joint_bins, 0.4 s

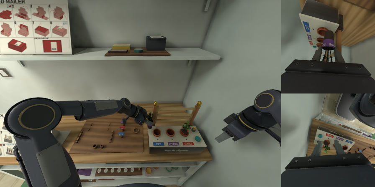R joints 13 -21 -3 105 -14 84 -42, 274 -358 332, 15 7 -99, -43 90 0, 41. L joints -9 30 17 103 22 34 -75, 453 -66 218, 11 -71 -70, 98 18 -3, 40. Torso joints 551. Base. Camera 59 -1 721, 81 -1 -59, -1 -100 0

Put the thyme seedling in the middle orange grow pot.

128 128 128 128 128 128 128 96 73 150 114 122 116 91 177 84 128 128 128 128
